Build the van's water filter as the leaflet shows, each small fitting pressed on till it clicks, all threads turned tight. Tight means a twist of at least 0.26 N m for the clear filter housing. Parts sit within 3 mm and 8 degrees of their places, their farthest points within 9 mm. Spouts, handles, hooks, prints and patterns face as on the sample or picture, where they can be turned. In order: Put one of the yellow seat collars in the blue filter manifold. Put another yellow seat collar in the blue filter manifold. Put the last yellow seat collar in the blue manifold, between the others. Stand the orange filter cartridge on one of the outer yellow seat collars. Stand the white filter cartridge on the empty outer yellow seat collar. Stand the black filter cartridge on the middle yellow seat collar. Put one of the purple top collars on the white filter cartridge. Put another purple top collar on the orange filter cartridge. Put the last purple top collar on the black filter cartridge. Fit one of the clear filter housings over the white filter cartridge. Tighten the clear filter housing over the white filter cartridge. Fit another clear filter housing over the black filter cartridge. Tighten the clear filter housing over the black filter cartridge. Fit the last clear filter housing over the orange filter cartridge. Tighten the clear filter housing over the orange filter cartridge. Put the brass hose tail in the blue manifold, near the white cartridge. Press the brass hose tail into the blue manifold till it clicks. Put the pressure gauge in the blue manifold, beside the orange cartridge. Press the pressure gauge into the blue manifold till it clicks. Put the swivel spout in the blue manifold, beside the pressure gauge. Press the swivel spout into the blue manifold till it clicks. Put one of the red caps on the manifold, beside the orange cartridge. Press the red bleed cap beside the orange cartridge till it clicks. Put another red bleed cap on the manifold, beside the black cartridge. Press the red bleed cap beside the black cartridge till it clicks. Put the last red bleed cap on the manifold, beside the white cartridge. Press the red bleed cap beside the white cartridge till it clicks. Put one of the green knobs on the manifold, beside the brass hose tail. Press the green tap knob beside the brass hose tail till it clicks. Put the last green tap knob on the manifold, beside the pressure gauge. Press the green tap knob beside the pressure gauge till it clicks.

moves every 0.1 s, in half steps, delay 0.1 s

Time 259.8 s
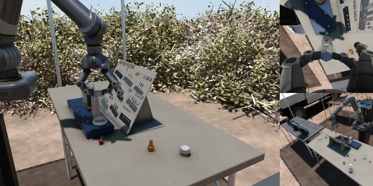C518 R457566475500600500599500516025t500475657i530595676m500523659r470595676e379442498

R475460571502464500500
R475460571502466500500
R474460573502466502500
R474460573502466502500
R474462573500466500500
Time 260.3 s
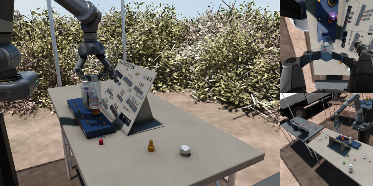C518 R450555495500600500587500549025t500475657i530595676m500523659r470595676e365437503

R474462573500466500500
R474466573502466502500
R474472574502466502500
R474478574500464500500
R472482574500464500500
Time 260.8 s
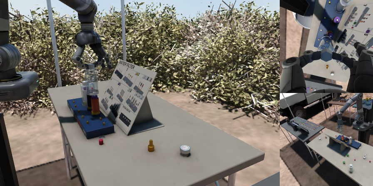C518 R443547516500600499566500575025t500475657i530595676m500523659r470595676e354436506

R472490576502464502500
R474500576502464502500
R477508571502466500500
R478512561502470500500
R481514545502478500500
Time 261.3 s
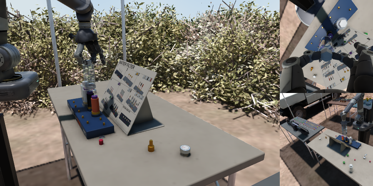C518 R435547535500600500538500592025t500475657i530595676m500523659r470595676e351435508

R488514530500486500500
R495510517500492500500
hold
R500500500502500500500
hold
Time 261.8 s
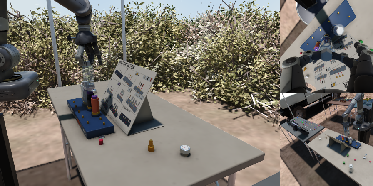C518 R434549540500600500531500595025t500475657i530595676m500523659r470595676e352435508

hold
R500510500
R500524498
R500538498
R500548500
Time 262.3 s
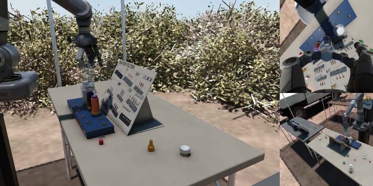C518 R434554540499600500531500595025t500475657i530595676m500523659r470595676e354436509

R500556500
R498564500
R500562500
R500556500
R500546500
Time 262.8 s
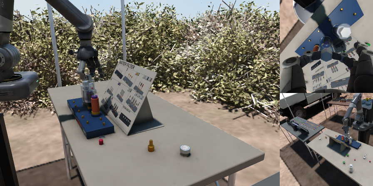C518 R434571540499600500531500595025t500475657i530595676m500523659r470595676e365438510

R498538500
R498528500
R500520500
R500514500
R500512500
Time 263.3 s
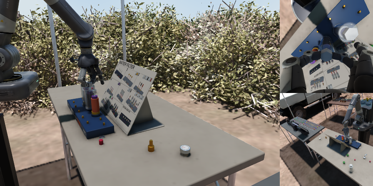C518 R434579540499600500531500595025t500475657i530595676m500523659r470595676e371439511

hold
hold
hold
R498502498500542500500
R498502498500584500500
R498502500498600502500
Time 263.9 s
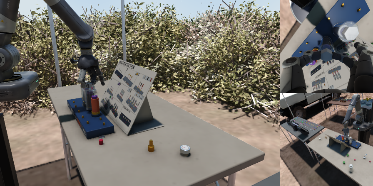C518 R434579540500600501551499586025t500475657i530595676m500523659r470595676e371439512

R498502500498600502500
R498502500500600500500
R498502500500600500500
R498502500500600502500m500473484r500499500
R498502500500600502500
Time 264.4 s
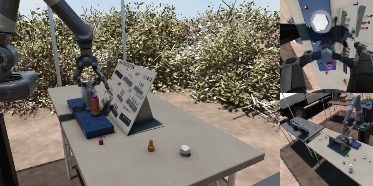C518 R434579540500600500600500508025t500475657i530595676m500523658r470595676e370439514

R498502500498598500500
R498502500498598500500
R498502500500600502500
R498502500500598502500
R498502500500598500500
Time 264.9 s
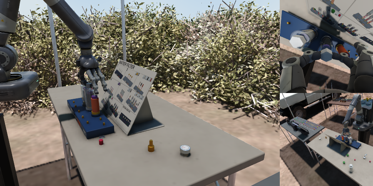C518 R434579540500600500564500423025t500475657i530595676m500523658r470594677e370439516

R498502500500598500500
R498502500500600500500
R498502500500600500500
R498502500500598500500
R498502500500598502500
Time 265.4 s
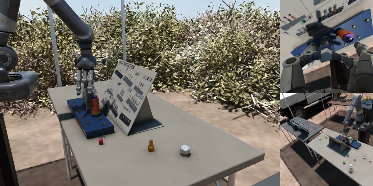C518 R434579540500600500475500403025t500475657i530595676m500523658r470594677e369439518

R498502500500598502500
R498502500500600500500
R498502498500600500500
R498502500500592500500
R498502500500556500500
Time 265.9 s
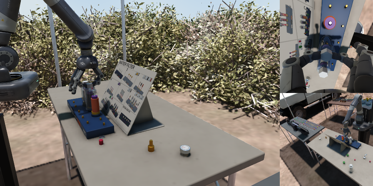C518 R434580540500600500407500464025t500475657i530595676m500523658r470594677e368439520

R498502500500518500500
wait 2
Rt500508497m500485493
R498500498t500499500m500499500
Rt500498500m500501500
R498500500t500498500m500502500
R498500500500500500500t500497500m500503500
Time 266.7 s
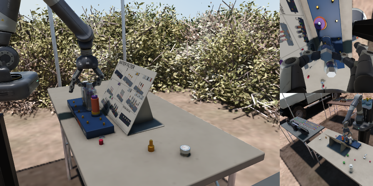C518 R434579540500600500402500480029t500472657i530595676m500525659r470594677e368439520

R498498500500494500500t500495501i500508496m500505501r500509496
R500496500500458500500t500495501i500519490m500505501r500517491
R500494500500420500500t500496501i500520488r500517491
R502492500500404500500t500498500i500517488r500516489
R502492500500400500500i500512491r500513490
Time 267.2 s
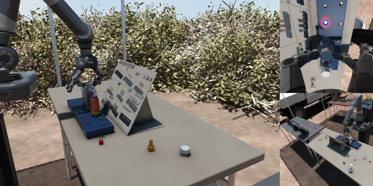C518 R433579540500600500418500442040t500467658i530613666m500530660r470611668e368439518

R500494500502400500500i500509493r500511491
R500496500502402500500m500501500
R500496498500402500500r500504497
R500496500500402500500i500502498r500502498
R500496500500402500500
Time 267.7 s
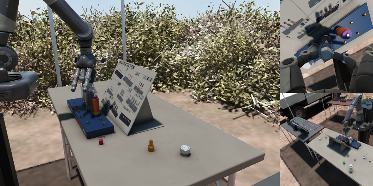C518 R434577540500600500500500400041t500466657i530622659m500531660r470625657e367439516

R500498500500402500500i500503497
R500498500502402500500
R500500500502402500500r500503497
R500500500500402500500r500503497
R500500500500402500500i500504496r500503497
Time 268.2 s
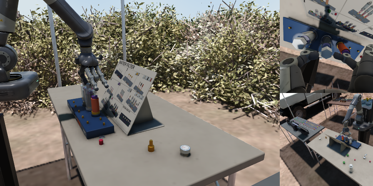C518 R434577540500600500582500442041t500466657i530622659m500531660r470620661e368438515

R500500500500402500500r500503497
R500502498500402500500r500503497
R500502498500402500500r500507494
R500502500500402500500
R500504500500402502500r500508493
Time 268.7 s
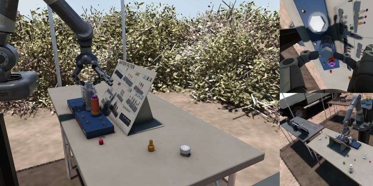C518 R434577540500600500594500533041t500466657i530622659m500531660r470620661e368438513

R498506500500402502500r500503497
R500508500502402500500
R500508500502410500500
R500504498500444500500
R500502500
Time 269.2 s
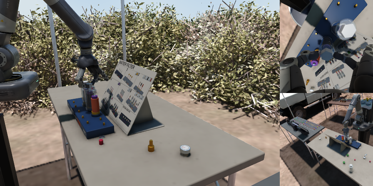C518 R434579540499600500534500594041t500466657i530622659m500531660r470625657e371439512

R500500500500498500500
hold
hold
R500502500t500505500i500503498m500496500
Rt500513500m500488500
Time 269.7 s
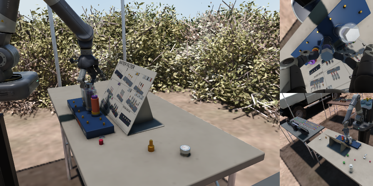C518 R434579540500600500531500595040t500467657i530623659m500530660r470625657e371439512

R500502500t500506500m500495500
Rt500504498i500498501m500494497r500497503
Rt500507496i500493506m500485492r500493506
R500500500500508500500t500514492i500492506m500475485r500493506
R498500500500542500500t500515492i500492506m500475485r500492506
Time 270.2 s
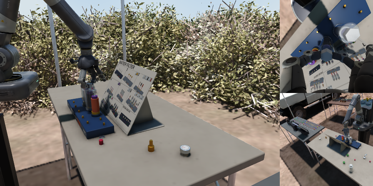C518 R434579540499600500533500594026t500474657i530619662m500524659r470619661e371439513

R498498498500580500500t500517492i500492506m500473485r500492506
R498498498500596500500i500492505r500492506
R500498498500600500500i500492505r500492505
R500500498500600500500i500492505m500472485r500492505
R500500498498598500500i500492505r500492505
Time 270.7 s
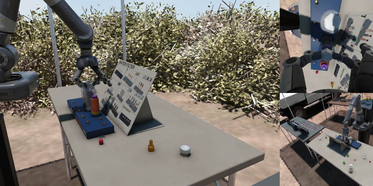C518 R434579540500600500594500535025t500476657i530607670m500524659r470607670e370439514

R498500498498598500500i500492504r500492505
R498500498500598500500i500491504r500493504
R498500498500598500500
R498500498500600500500
R498500498500600500500
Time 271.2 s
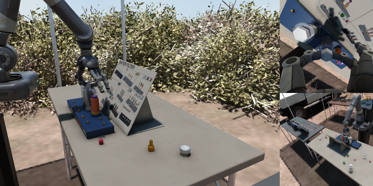C518 R434580540500600500583500444025t500475657i530596675m500524659r470599675e370439516

R498500498500598502500
R496500497500598502500
R496500497500600500500
R496500497500600500500
R496500497500598500500
